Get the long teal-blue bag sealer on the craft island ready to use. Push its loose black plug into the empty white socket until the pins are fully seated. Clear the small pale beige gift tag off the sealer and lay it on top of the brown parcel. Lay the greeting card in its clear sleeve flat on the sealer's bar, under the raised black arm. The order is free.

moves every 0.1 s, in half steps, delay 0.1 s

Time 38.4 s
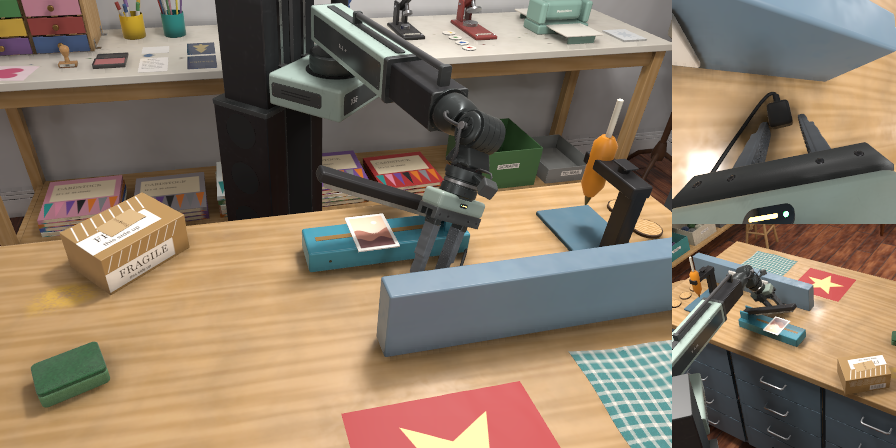C535 R545661437470586459419454464046e556603488

R505500485
hold
R501500498
hold
hold
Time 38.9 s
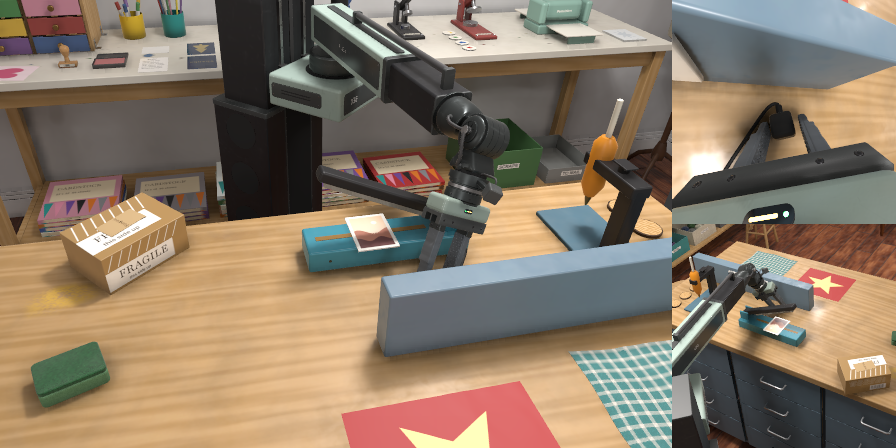C535 R546661433471586459418455464046e557603485

R500500500500500500460
R500500500500500500460
R500500500500500500460
hold
hold
R500500500500500500490
R500500500500500500490
R500500500500500500490
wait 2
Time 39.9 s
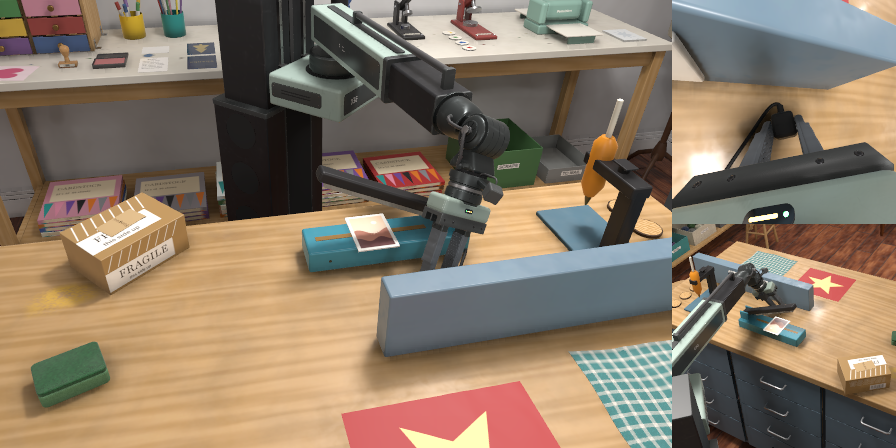C535 R546661433471586459418455464036e557603485

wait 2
R500496500
R500484500e498484500
R498472500e498472500
R498468500e498470500
R500480500e500480500
hold
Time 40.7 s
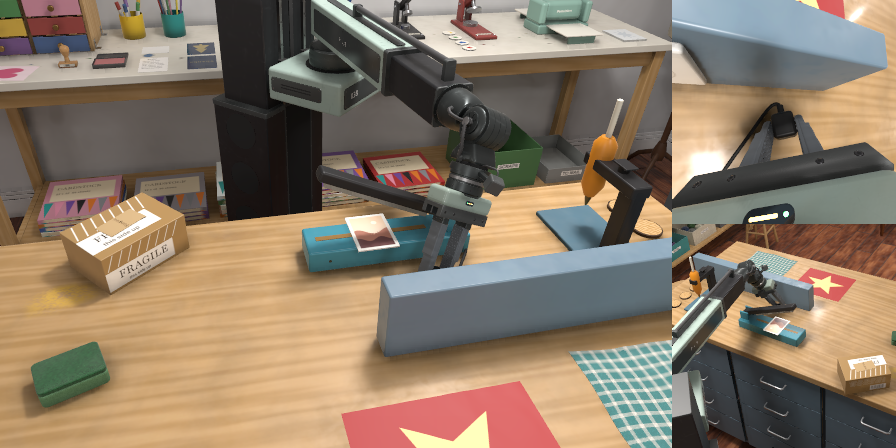C535 R546656434471586459418455464036e557598485

hold
hold
hold
R502496500499496502500
R507494503499488506500
R512490507498478511500
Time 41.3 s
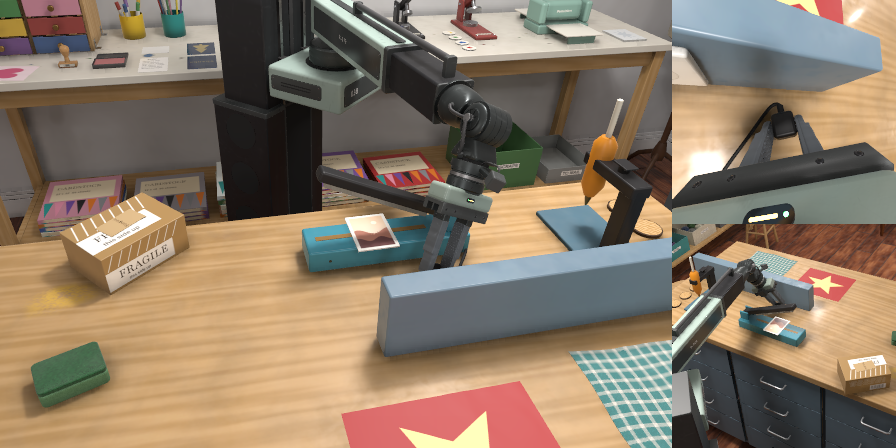C535 R546655434471586458419455463036e557597485

R515488511499470515500
R519486512500462518500
R522486513501458522500
R524484515500458525500
R524484517500458525500
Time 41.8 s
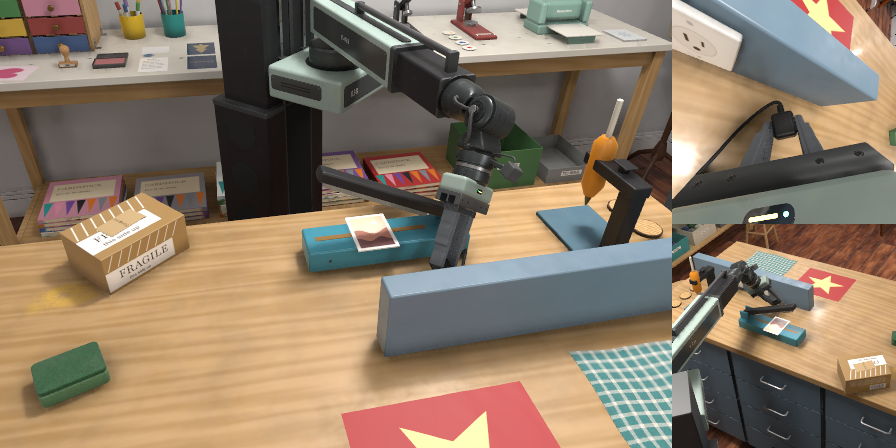C535 R550652436472581449440444443036e560597493

R524486517502458524500
R524486517502458524500
R522488515502458526500
R520488516502458526500
R522488513502460528500
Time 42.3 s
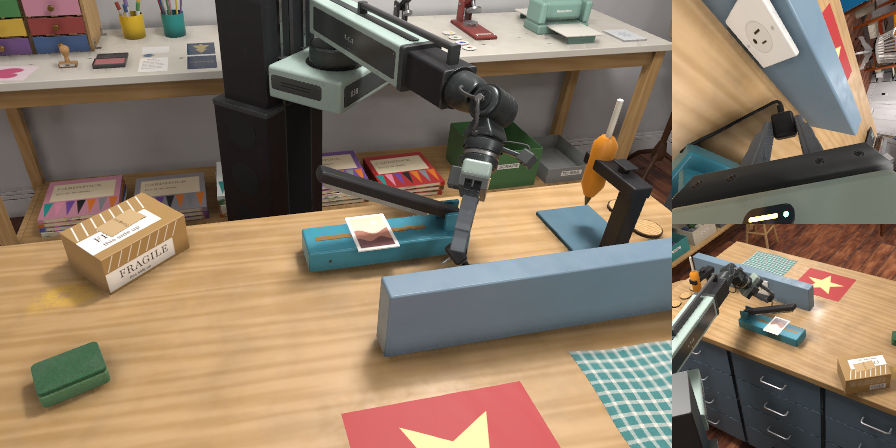C535 R557647439475574438480433428036e562597503

R522488513500460529500
R521488512500460529500
R521488512500460529500
R521488510500462529500
R520488508499462529500
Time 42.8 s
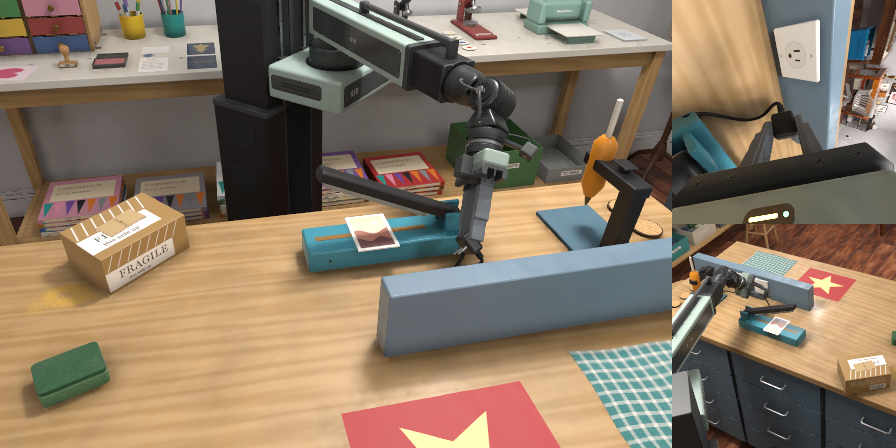C535 R562644442481569430525434429036e563597511

R520488508499462529500
R522490505499462529500
R521492503500462529500
R521492503500462529500
R521492501499462529500
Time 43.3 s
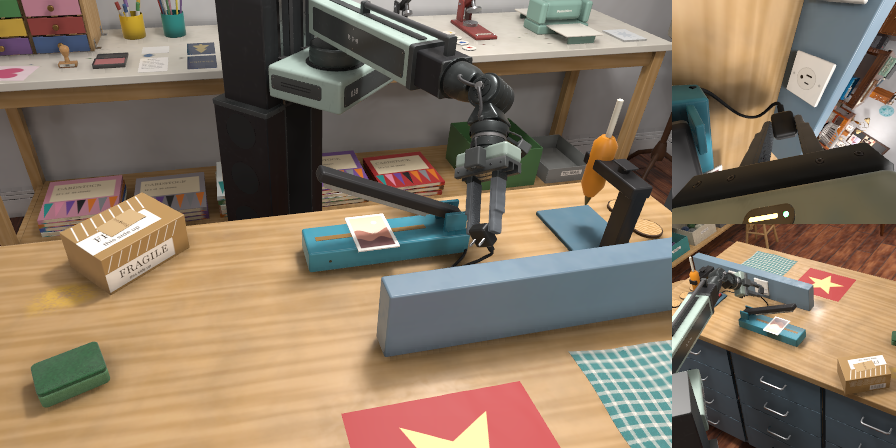C535 R568641443489564424564446445036e563597516

R520494499499462529500
R522496497499462529500
R522498497499462529500
R521498495499460529500
R522498491498460527500
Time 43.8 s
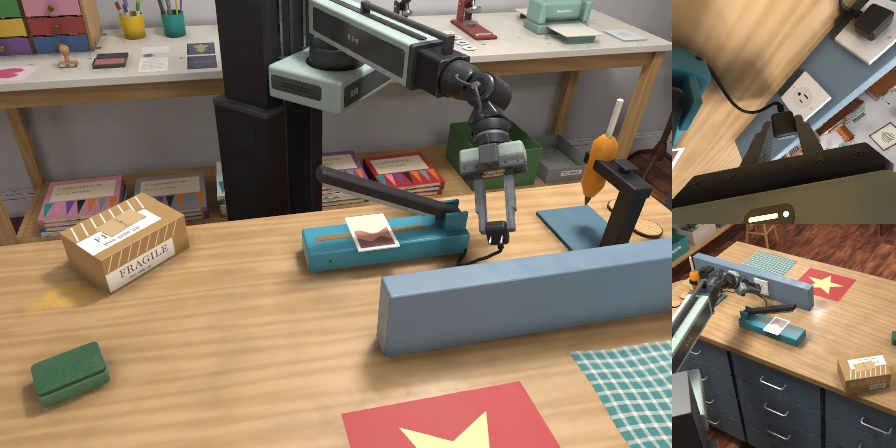C535 R574639443499562422591468473036e562597517

R522498489496460528500
R524496488496462528500
R522496489495464524500
R520496489495468522500
R514496491495476515500
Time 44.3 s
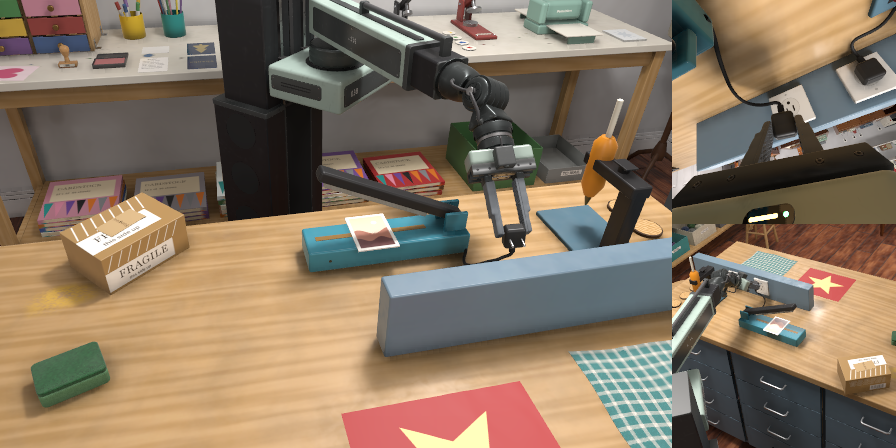C535 R580639440512562422599492509036e561597514

R509496494496484509500
hold
hold
hold
R500504500
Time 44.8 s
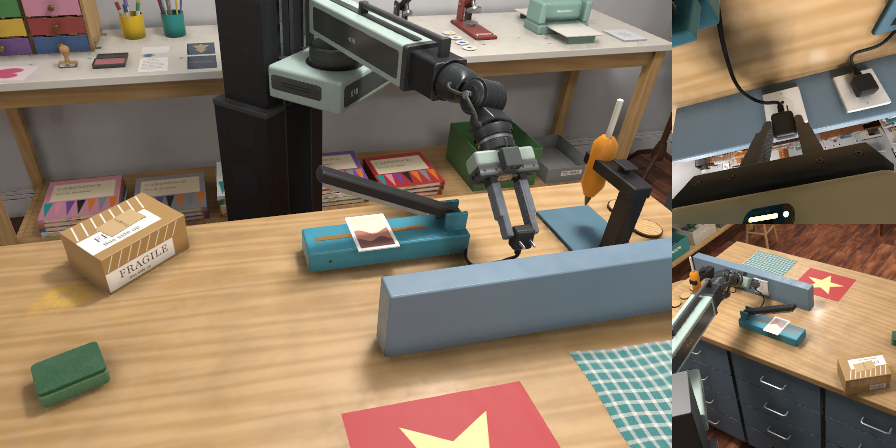C535 R582638439517561423598500521036e560597513

R500516500e500518500
R500534500e502532500
R500546500e501544498
R500550500e501546498
R500544500e500544500
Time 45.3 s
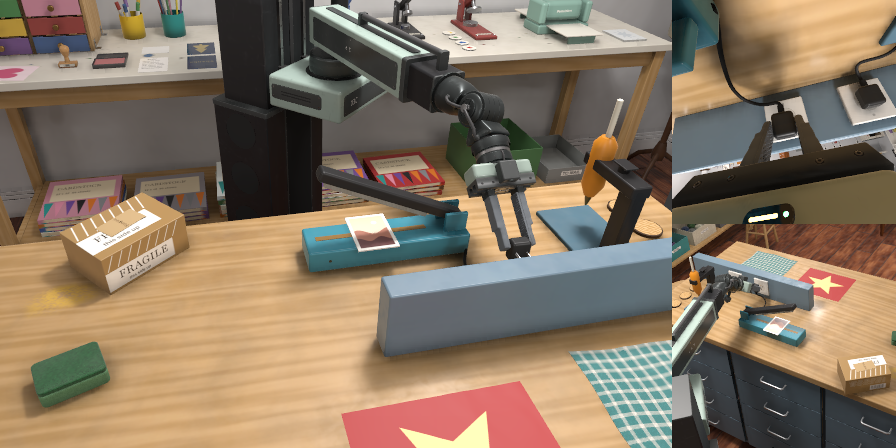C535 R582646439517561423598500521036e560604513

R500530500e500532500
R500512500
hold
hold
hold
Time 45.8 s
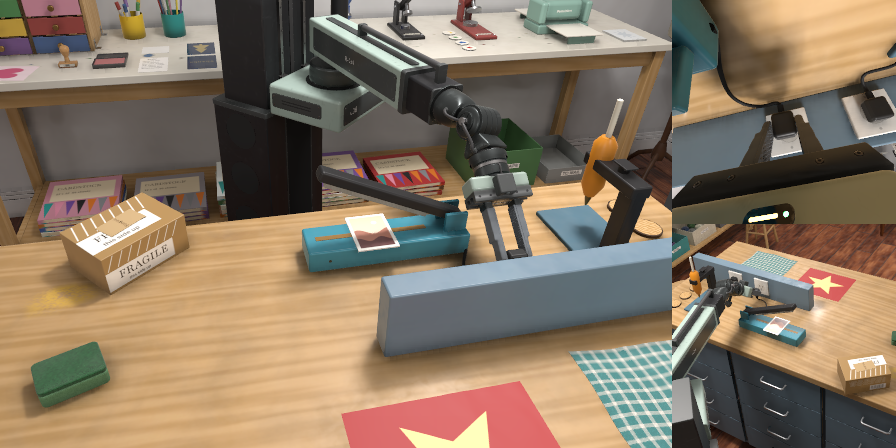C535 R582651439517561423598500521036e560610513

hold
R501500498500498502500
R503500495
R503500493500496500500
R504500491
R504500489500496500500
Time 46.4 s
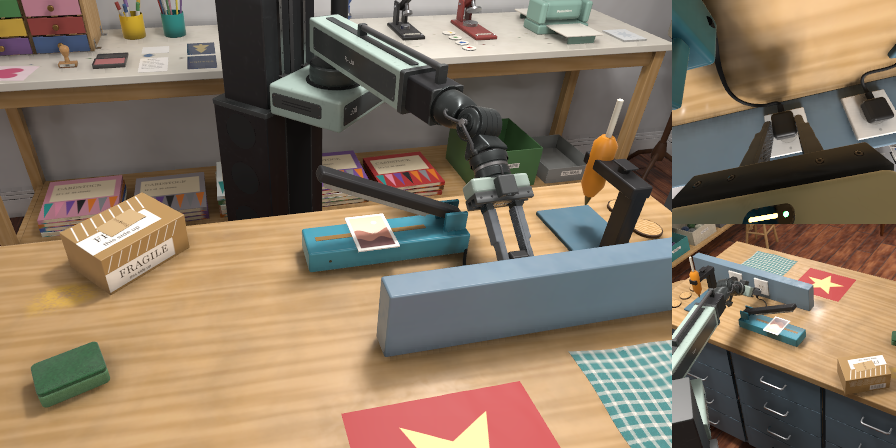C535 R583651437518561423597500523036e560610512

R506500488500496500500
R504500489
R504500489
R504500489
R502498489
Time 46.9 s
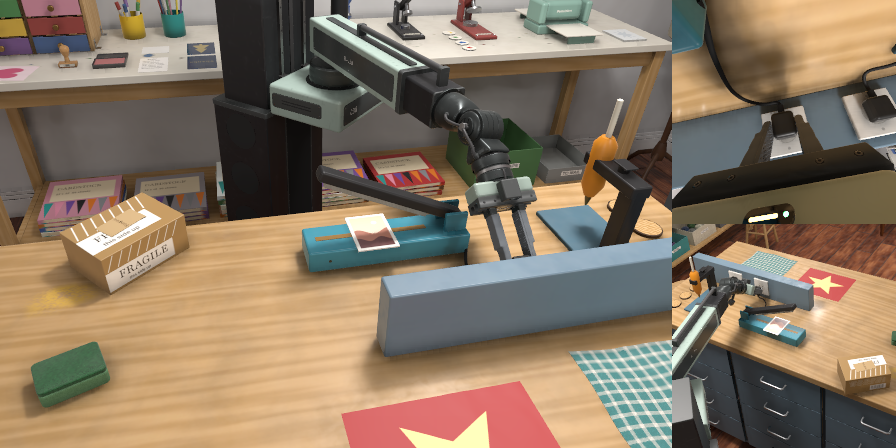C535 R584652434520562424597500525036e560610508

R502498491
R502498491
hold
hold
R502498491
R504498489
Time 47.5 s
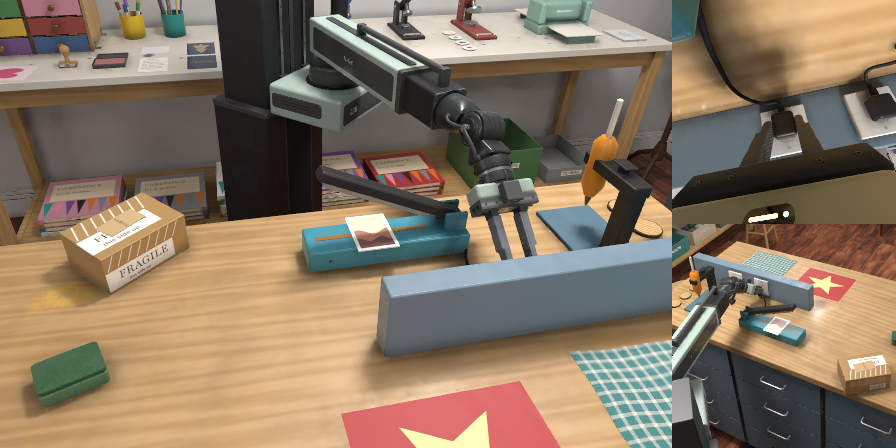C535 R584652433520562424597500525036e560610507

R503500485
R504500483
R504500483
R504500481
R505500476
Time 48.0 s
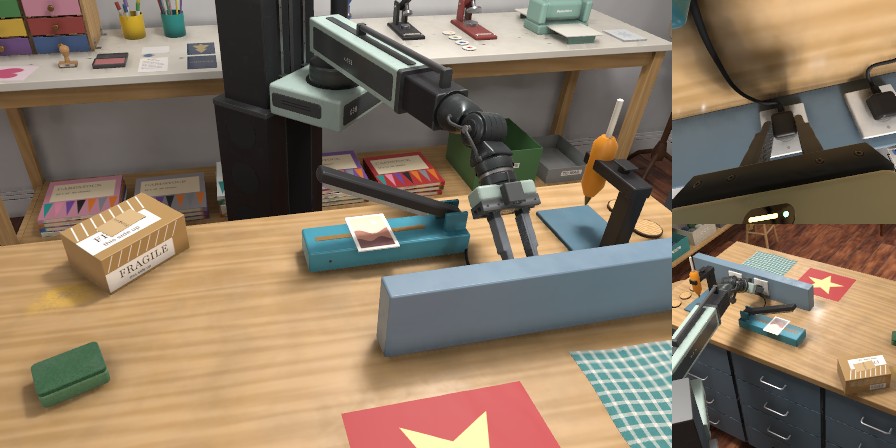C535 R584652432519562424597500525036e561610505

R506500474
R506500472
R508500472
R505500478
R505500478
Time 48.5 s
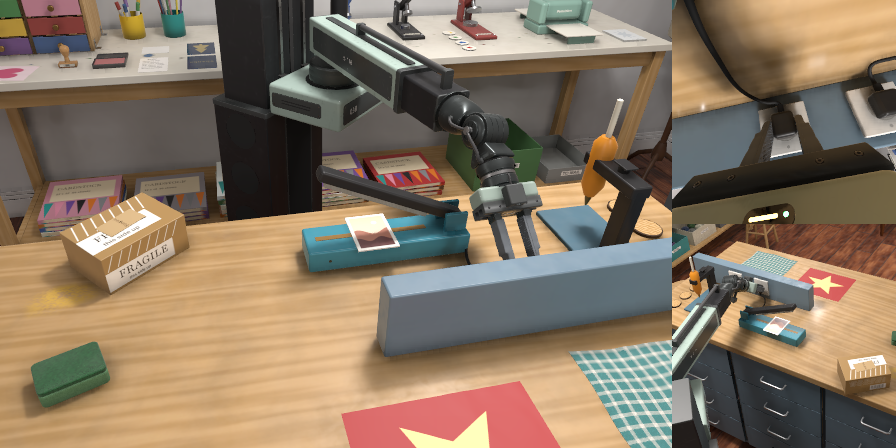C535 R585652430520562424597500525036e561610503

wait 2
R504500483
R503500487
R503500493
R501500498
R500500502
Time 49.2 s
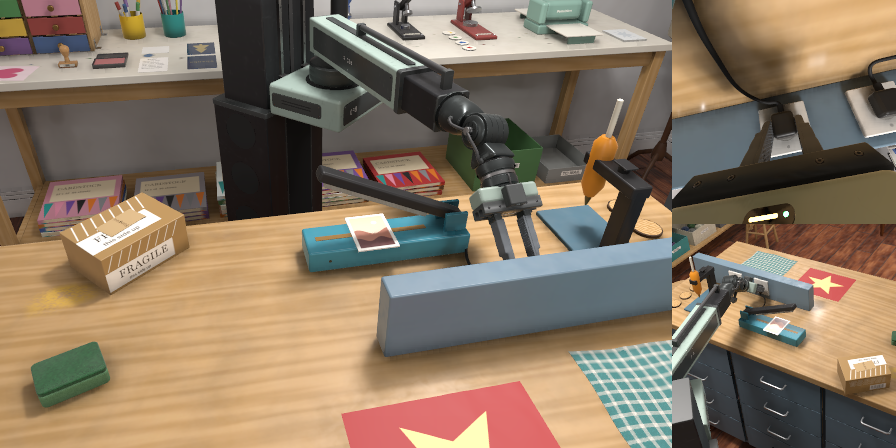C535 R585652430520562424597500525035e561610503

R499500506
hold
hold
R500498502
hold
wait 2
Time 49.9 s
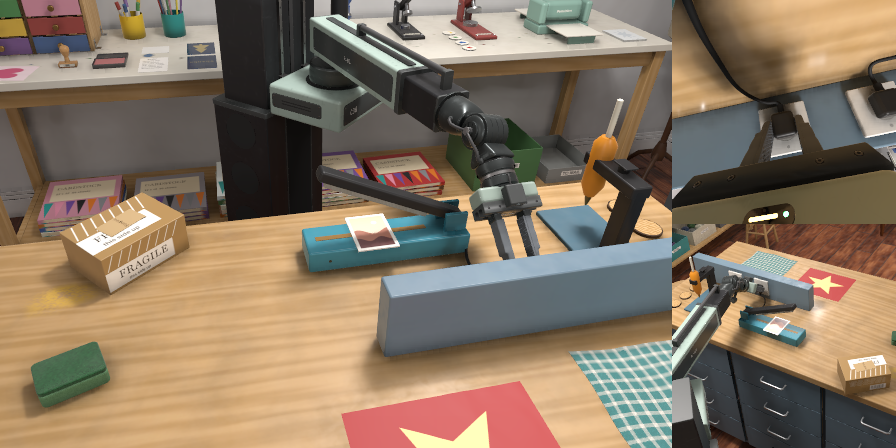C535 R585652430520561423597500525035e561610504

R500500500
hold
hold
hold
R500500500500500500525
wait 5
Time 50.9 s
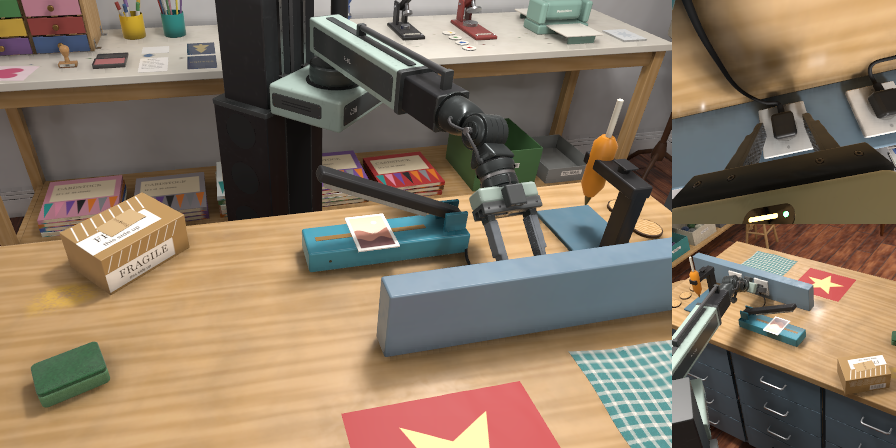C535 R585652430520561424597500525060e561610504

R499498502
R497496513
R496494526498498499500
R492492537496498499500
R491490541494500499500
R494492536493500497500
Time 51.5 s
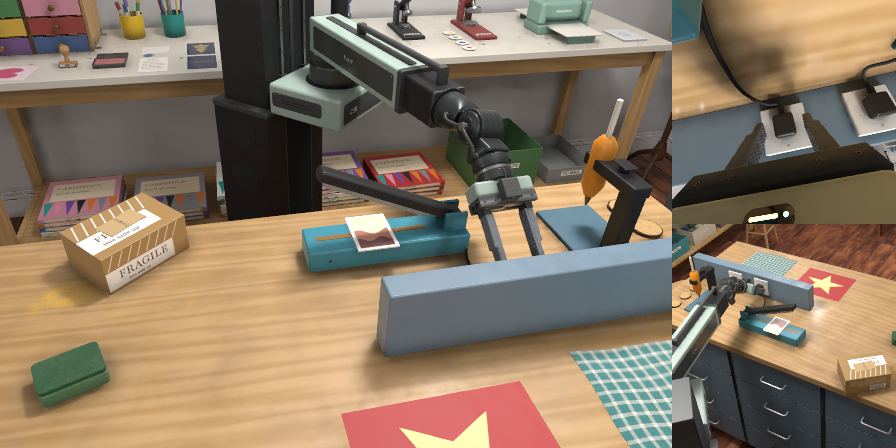C535 R584650435520560423597500526060e559610509

R495494524
R496498511
hold
hold
hold
